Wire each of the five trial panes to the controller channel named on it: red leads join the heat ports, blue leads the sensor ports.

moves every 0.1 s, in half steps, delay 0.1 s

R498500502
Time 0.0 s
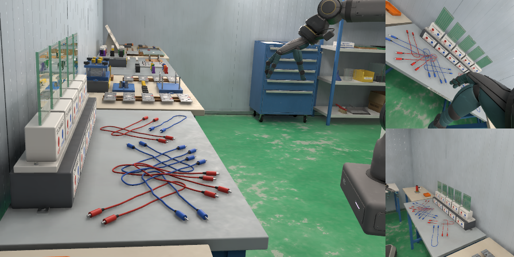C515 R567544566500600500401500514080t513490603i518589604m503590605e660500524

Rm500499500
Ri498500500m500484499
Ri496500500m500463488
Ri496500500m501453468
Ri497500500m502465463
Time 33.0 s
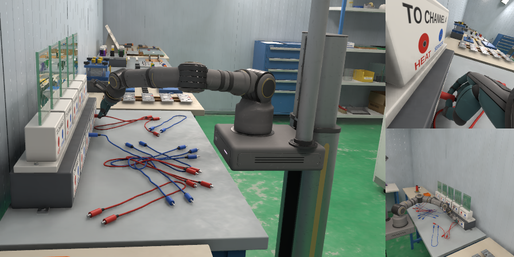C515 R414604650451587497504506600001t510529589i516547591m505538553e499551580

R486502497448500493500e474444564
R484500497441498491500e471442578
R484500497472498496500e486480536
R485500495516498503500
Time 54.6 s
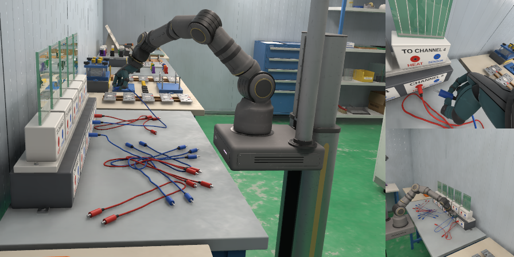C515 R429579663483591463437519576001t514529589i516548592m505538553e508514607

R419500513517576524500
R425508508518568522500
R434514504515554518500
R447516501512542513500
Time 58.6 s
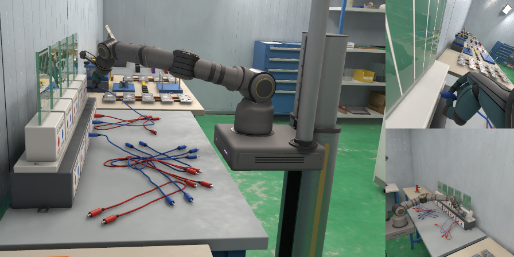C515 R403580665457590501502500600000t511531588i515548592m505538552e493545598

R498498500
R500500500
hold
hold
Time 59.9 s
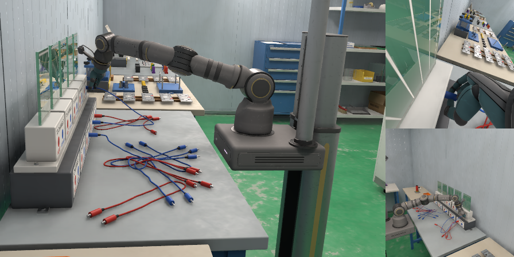C515 R402581664460590482506523597000t509531588i515547592m505538552e491542609

R493494496552498507500e505536419
hold
R497494497
R502494500
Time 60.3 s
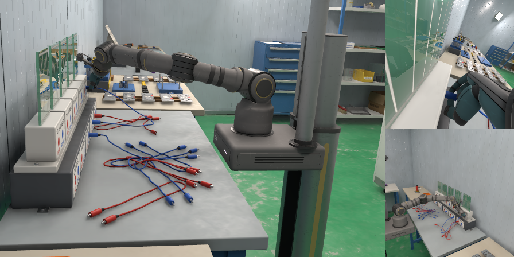C515 R402581665457590504506498600000t509532588i515547592m505538552e492546599

hold
R502496500
hold
hold
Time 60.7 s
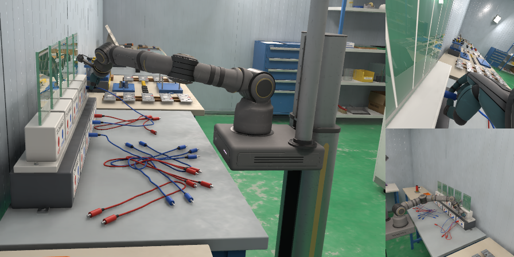C515 R403581665456590506505496600000t510532588i515547592m505538552e492546597

hold
Rt505512494i503486490
R502494500t502504498i501495497
Rt500499500i500501500
R502494500t500499500
R506486499t500499500i500501499
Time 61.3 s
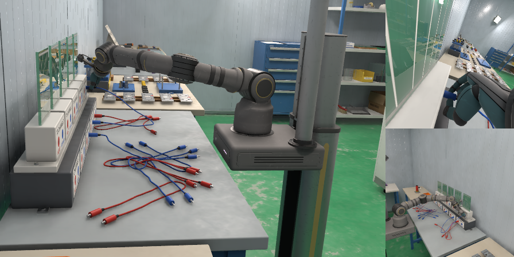C515 R403580665456590506505496600001t510530588i515549593m505538552e493546597

R512472501t501498500i500501499
R526448502t501495500i499506499m500500501
R538432504t502490502i499508498m500499505
R541430507t503494502i499506499
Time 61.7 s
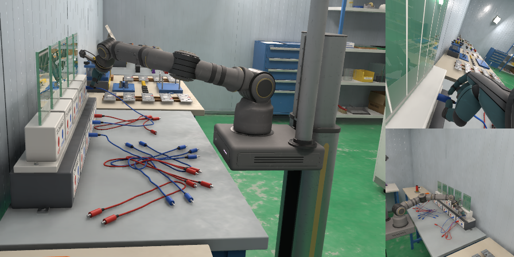C515 R405575665456590506505496600006t510526589i515553592m505538553e493544596

R537438508t503498501m500500505
R525456507i500499500m500500505
R516474503i500499500m500500505
Rt501500500
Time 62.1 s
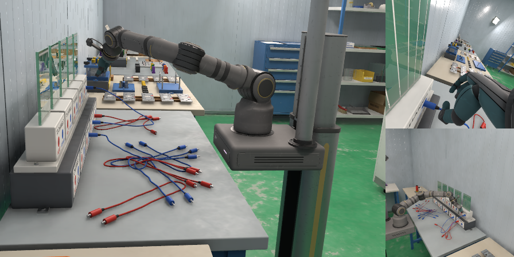C515 R411566666456590506505496600012t513522590i514557592m505537559e496537593

Rm500500502
R502498502
R500498502
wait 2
B500496500
B500485500
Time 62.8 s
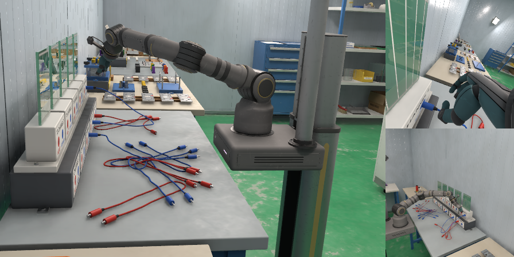C515 R411565666456590506505496600012t514522590i514557592m505537562e497536593

B500470500
B499456501
B499446501
B498440500
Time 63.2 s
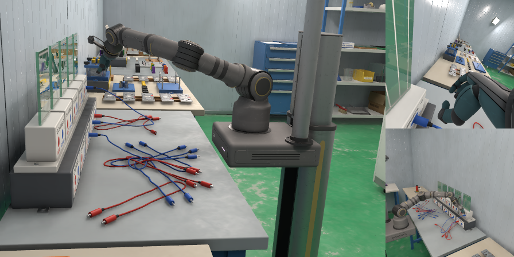C515 R410565676456590506505496600012t514522590i514557592m505537562e495537604

B498439500
B499443500
B499452500
B499465500
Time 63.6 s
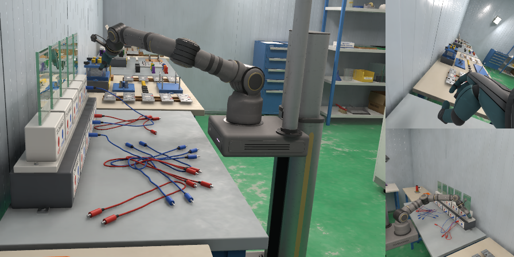C515 R407565701456590505505496600012t514522590i514557592m505537562e493537628

B499480500
hold
hold
hold
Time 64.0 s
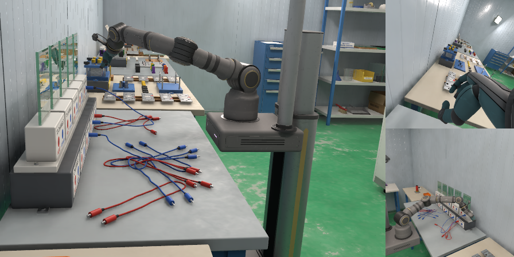C515 R406565711456590505505496600012t514522590i514557592m505537562e492536638

hold
hold
R504500501500490500500t501505500i501495500
R510500500498478500500
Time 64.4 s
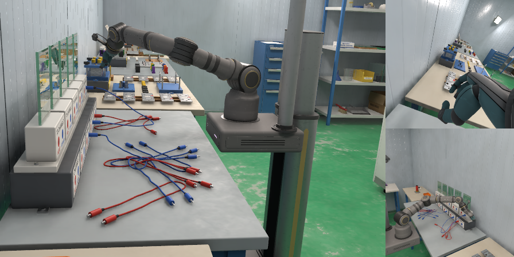C515 R406565710456590506505496600012t514522590i514557592m505537562e492536637

R524502501495456497500t500504500i500495500
R539506500491438496500i500495500
R552510497490422492500t500501500i501495500
R561514493488414489500t500501500
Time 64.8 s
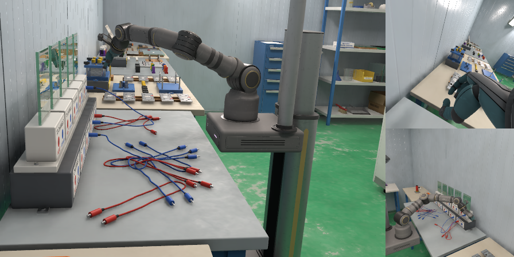C515 R409565710457590495485498599004t515527590i515551592m505537562e496529637

R562514489488410487500t500502500i500498500e560402581
R562514487491406486500t500503500e549428584
R561512483493406486500t500499500
R559512482495404487500t500504498i501495497m500500499
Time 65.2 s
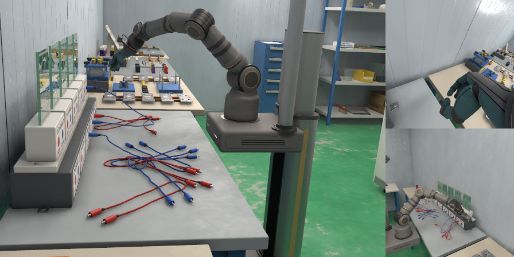C515 R419568708472592471441507581001t515529590i515548592m505537562e506512648

R560512480497404487500t500502500i500499500m500500501
R558514480497404485500t501504498i501496498m500500499
R556518477499404487500t501509496i501492496m500500498
R554520477501404488500t500500501i500502501m500500501
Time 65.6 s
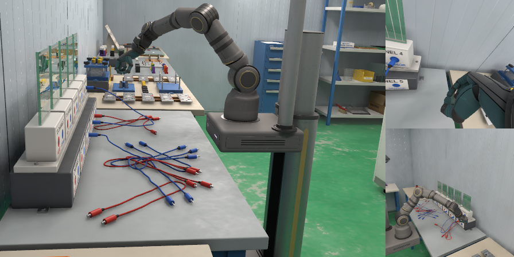C515 R430570704498592461409514539000t515531590i516545591m505536562e509508659

R552520477502404490500e478522534
R551520474502404492500m500500502e476524527
R549520474499404494500e475526523
R545522471499404496500
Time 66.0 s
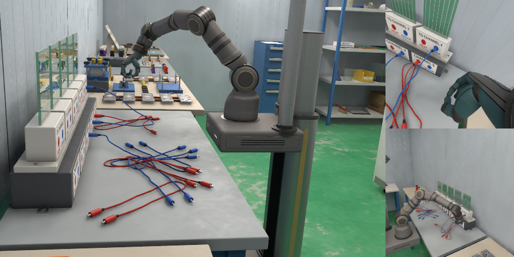C515 R439573700523592468403520488000t515532590i516547592m505536563e506511665

R543520471497404497500
R541522470494406499500
R537520469492406498500
R535522469490406498500
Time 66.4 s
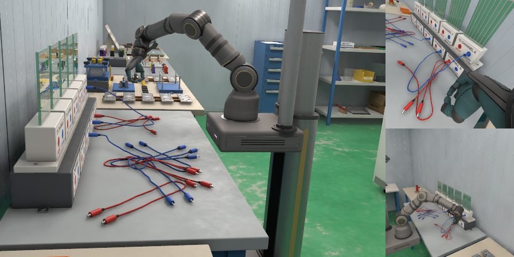C515 R447577696538591484424521439000t515531590i516547592m505536563e502514668

R531520470488404497500
R529522470487406495500e471534494
R525522471487406493500e470536487
R523522470488406491500e471536481
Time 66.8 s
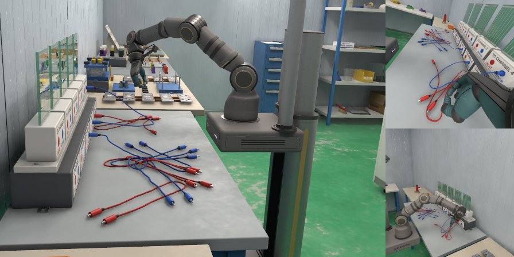C515 R453581691543590501466517407000t515531590i516547592m505536563e499519669

R519522469486408487500e472538480
R517522471487408485500
R512522472489408483500
R510522473492408482500
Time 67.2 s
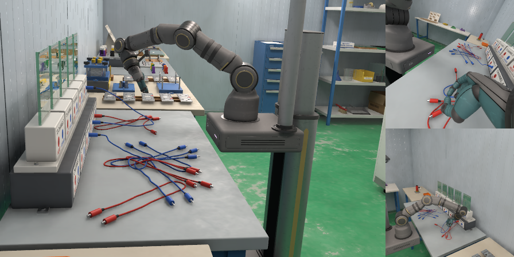C515 R456584687544588518518510402000t515531590i516547592m505536563e494525666

R507522475494412482500
R505522479497416485500
R501520486499428487500
R500516492500442492500
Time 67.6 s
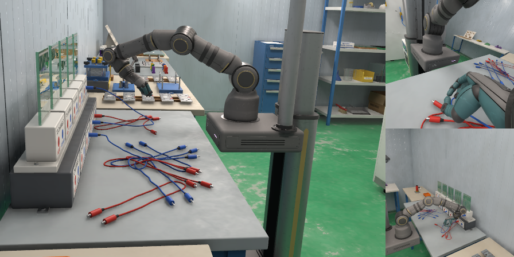C515 R457588684538585535564503423000t515531590i516547592m505536563e491529660

R499512496501462494500
R498506498500476498500
hold
hold
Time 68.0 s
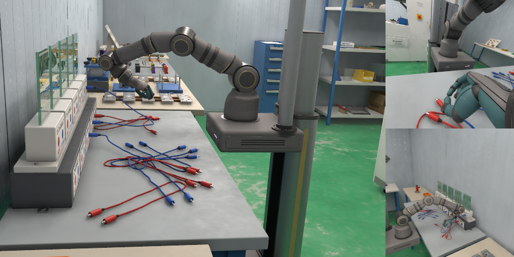C515 R457590683531584545582500443000t515531590i516547592m505536563e491529655

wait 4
R502500500
hold
hold
hold
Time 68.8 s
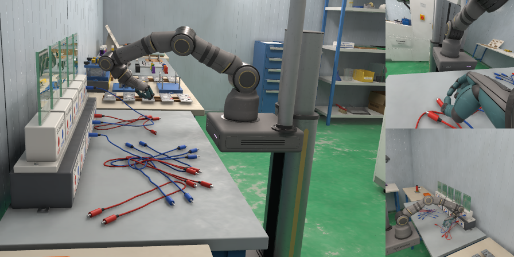C515 R457590682530584545584500445000t515531590i516547592m505536563e491529655

R501514506
R501530515e492516498
R502550521
R501564523500498500500
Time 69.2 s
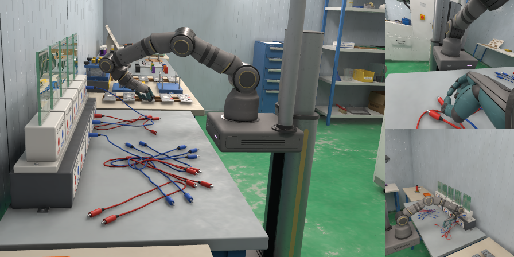C515 R457593684530584545584500445000t515531590i516547592m505536563e491529655

R502572519
R503572515t500497500i499503500
R502560511t500493500i499507500
R501544506
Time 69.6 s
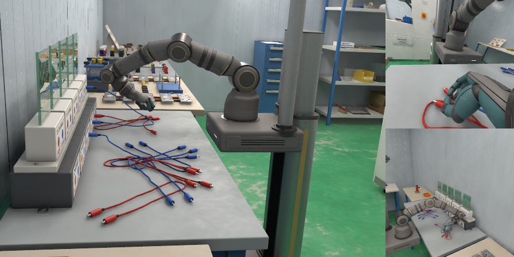C515 R458605687530584546584500446000t515530590i515549592m505536563e488535656

R500528502
R500516500
R500514500
R500514502
